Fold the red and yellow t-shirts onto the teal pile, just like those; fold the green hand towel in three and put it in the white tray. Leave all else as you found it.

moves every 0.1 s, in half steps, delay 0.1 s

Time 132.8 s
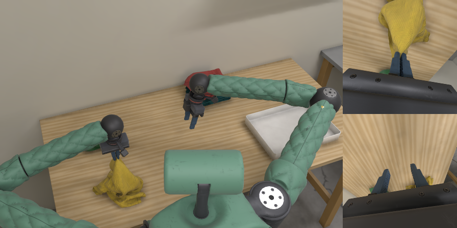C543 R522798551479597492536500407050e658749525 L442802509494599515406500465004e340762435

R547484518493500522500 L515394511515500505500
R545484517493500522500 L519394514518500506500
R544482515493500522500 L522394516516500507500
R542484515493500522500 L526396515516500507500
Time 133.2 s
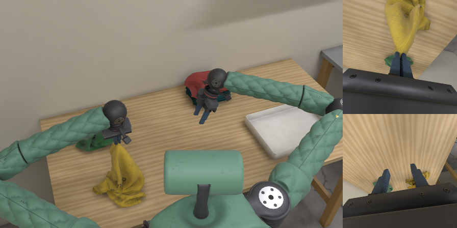C543 R532795556463592486535500406050e671755515 L446779512490596526407500464004e344750440

R540484516493500522500 L526398517516500507500
R537484512491500523500e530510469 L529398518518500506500e530442536
R533484511491500523500 L531398520518500506500e532440536
R527484510493500522500 L533396519518500506500e537440537
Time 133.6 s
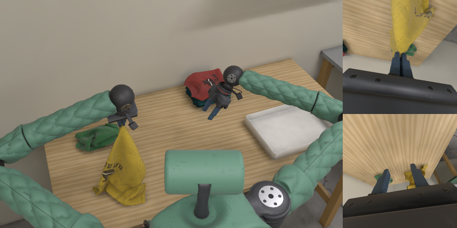C543 R541792559449583481535500406050e679757506 L452758517486592537407500464004e350737447

R522486507493500522500 L531400520518500506500e538446535
R515482505491500523500 L532398524518500506500e540442532
R509482504491500523500 L534402523520500506500e541444530
R507484503491500523500 L534398525522500507500e543442529
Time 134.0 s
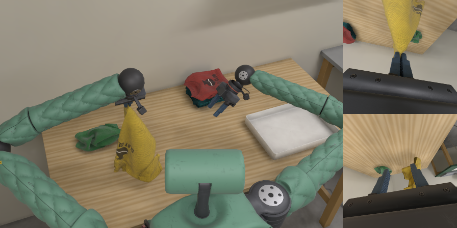C543 R546789562434571475535500406050e684760500 L461734523481584550407500464004e358723453

R506486501493500522500 L533402528520500508500e545446529
R506484501493500522500 L537400531520500508500e549438526
R506486501493500522500 L538406533522500507500e548414502
R502484500493500522500 L535412531520500508500e546390478
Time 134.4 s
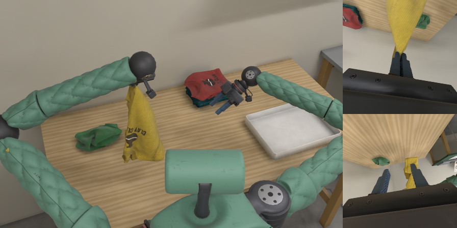C543 R547786562423558471535500406050e686761497 L469714530476575562407500464004e368707456

R499488496492500518500 L530424524518500506500e540412479
R497488497495500513500 L522442518513500505500e533454499
R496492499496500509500 L513460513509500502500e525480511
R496496501499500504500 L506478507506500501500
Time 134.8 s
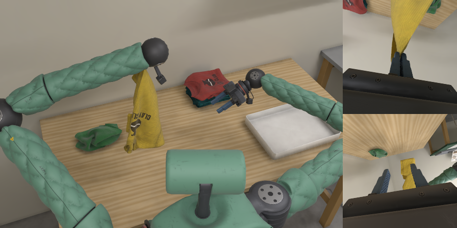C543 R547785562418548469535500406050e687763496 L474702534473568569407500464004e375694452

R498498498500500502500
hold
hold
hold
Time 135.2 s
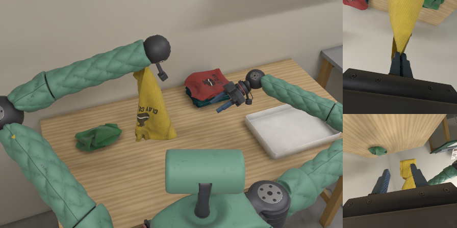C543 R547785563417547469535500406050e687763495 L474701535473567570407500464004e375693452

hold
R497496497
L497500497
hold
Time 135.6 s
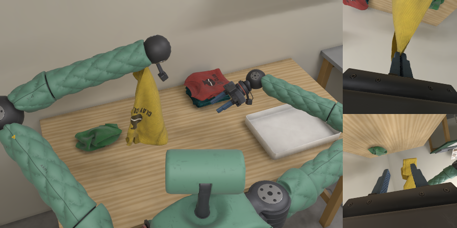C543 R547785562417547469535500406050e687763496 L475701535473567570407500464004e375693452

L497498495
hold
hold
hold
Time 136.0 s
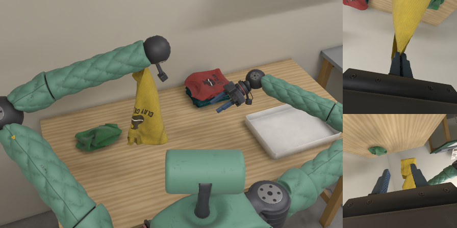C543 R547785562417547469535500406050e687763495 L474701535473567570407500464004e375693452

hold
hold
R497496497
hold
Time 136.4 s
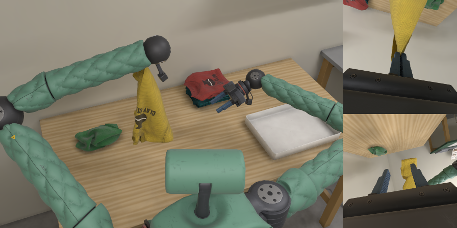C543 R547785562417547469535500406050e687763496 L474701535473567570407500464004e375693452

hold
hold
hold
hold
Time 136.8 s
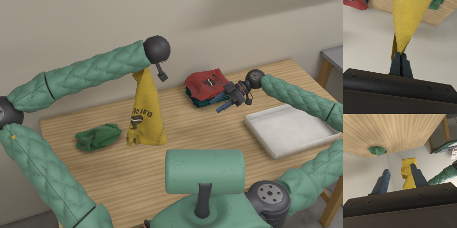C543 R547784562417547469535500406050e687763496 L474701535473567570407500464004e375693452

hold
hold
hold
hold
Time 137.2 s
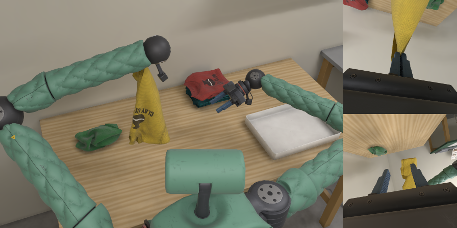C543 R547784562417547469535500406050e687763496 L474701535473567570407500464004e375693452

hold
hold
hold
hold
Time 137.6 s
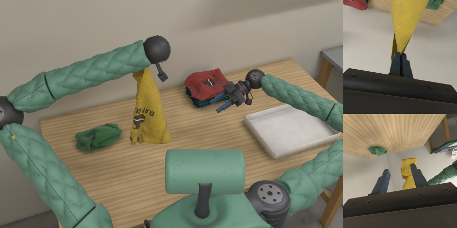C543 R547784562417547469535500406050e687763496 L474701535473567570407500464004e375693452

hold
hold
hold
hold
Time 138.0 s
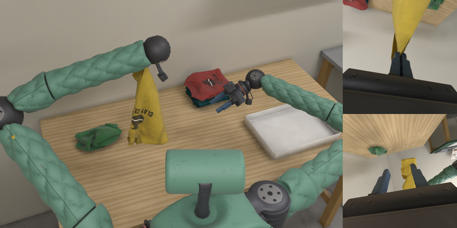C543 R547784562417547469535500406050e687763496 L474701535473567570407500464004e375693452

hold
hold
hold
hold
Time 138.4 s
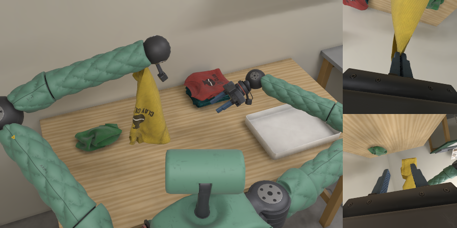C543 R547784562417547469535500406050e687763496 L474701535473567570407500464004e375693452

hold
hold
hold
hold
hold
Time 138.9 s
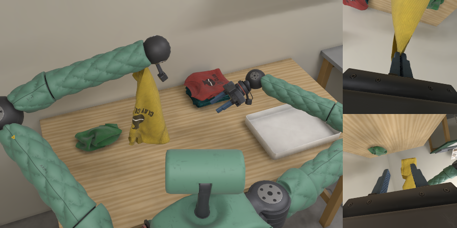C543 R547784562417547469535500406050e687763496 L474701535473567570407500464004e375693452

hold
R497494495 L499498496500506500500
R492492493 L499502496500514500500
R488488492 L497506497500520500500
R486486491498500502500 L495510497500524500500
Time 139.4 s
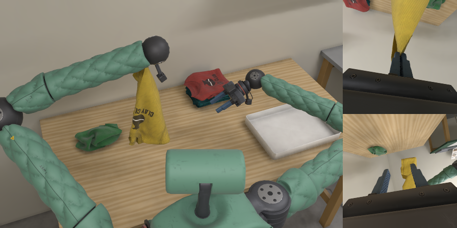C543 R546784562417547469535500406050e687763496 L474702535478567571405500470004e372696451

R486484491 L497510497500528500500
R486486491 L499510496500528500500
R483484489 L499510496500528500500
R483484489 L499512496500528500500
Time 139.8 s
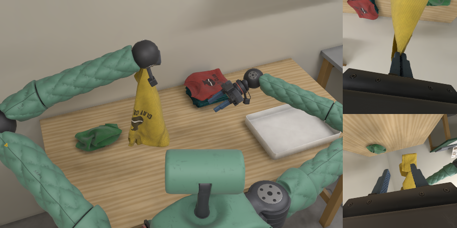C543 R543781560417546469535500406050e686763497 L474704535492567574401500490004e365704450

R483484489500500502500 L499510496500528500500e474538495
R483484489 L499510496500528500500
R485484489 L499510496500528498500
R483484489498500502500 L500510498500528498500
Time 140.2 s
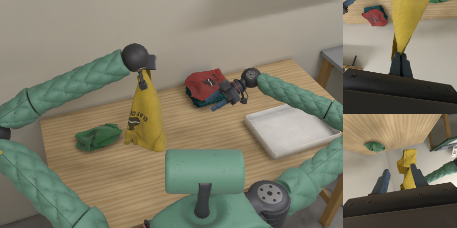C543 R540779559416545469535500406050e685762498 L474707535507567574401500510004e360711448

R481486490 L498510498500528500500
R481486488 L499512496500528500500
R481484488 L501510496500528500500
R481484486500498502500 L499510496500528500500
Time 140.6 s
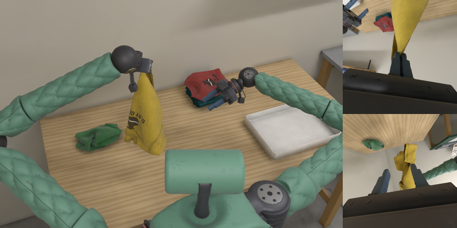C543 R536776557416544468535500406050e684762500 L474710535523567570405500530004e355720447

R481484486 L499510496500528500500
R481484488 L499510496502528498500e485540499
R481484488 L499510496502528498500
R479484486498500502500 L499510496500528500500
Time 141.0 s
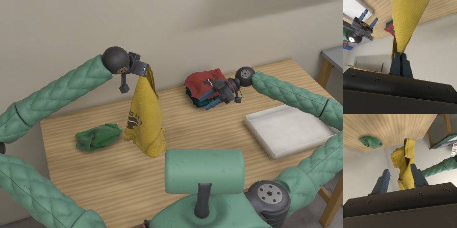C543 R532774555416543468536500407050e682762502 L475713535537567565413500549004e352727445

R478484484 L499512496500528500500
R478486484e485494518 L499510496500528500500e497530507
R476484485 L497512497500528500500e496542511
R476482485500500502500 L499510496500528500500
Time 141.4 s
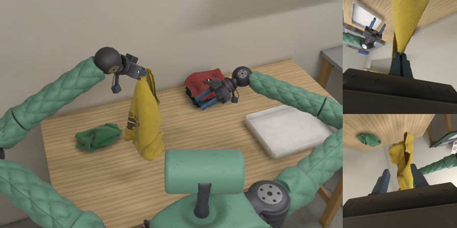C543 R527770552415542467536500407050e681760504 L474716535550567554427500568004e350734446

R476486485 L499512496500528500500
R478486484 L499510496500528500500
R481486486 L499510496500524500500
R481486486500500502500 L499508496500522498500
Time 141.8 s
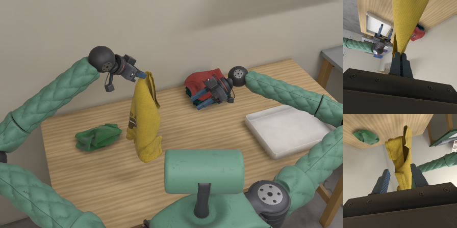C543 R523768550415542467536500407050e679760506 L474719535559567545440500580004e350742449

R483490487 L499506496500518500500
R488492490 L497502497500512500500
hold
hold
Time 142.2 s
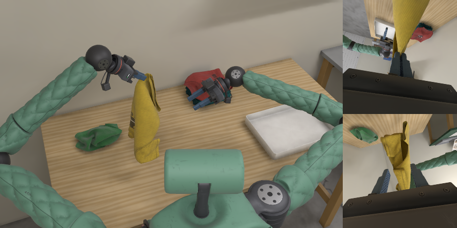C543 R520767548415541467536500407050e678760507 L474721535564567537449500586004e351745450

L499498496
hold
hold
hold
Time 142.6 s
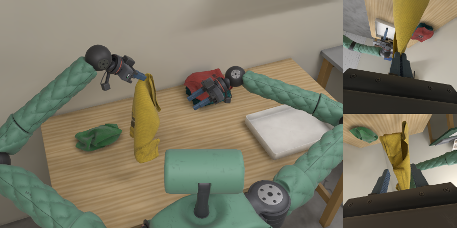C543 R520767548415541467536500407050e678760507 L474721535564567537449500586004e351745450

hold
hold
hold
hold
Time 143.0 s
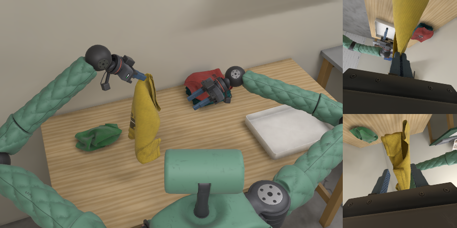C543 R520767548415541467536500407050e678760507 L474721535564567537449500586004e350745450

hold
hold
hold
hold
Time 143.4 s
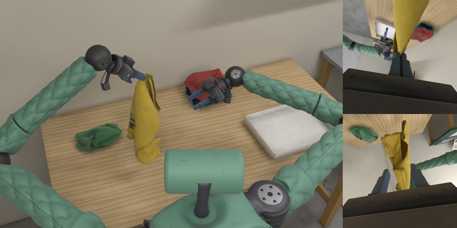C543 R520767548415541467536500407050e678760507 L474721535564567537449500586004e350745450

hold
hold
hold
hold
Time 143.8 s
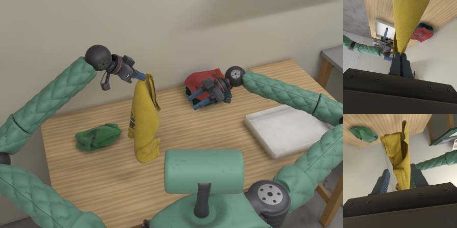C543 R520767548415541467536500407050e678760507 L474721535564567537449500586004e350745450

hold
hold
hold
hold
R495494497500502500494 L499496496502496500500
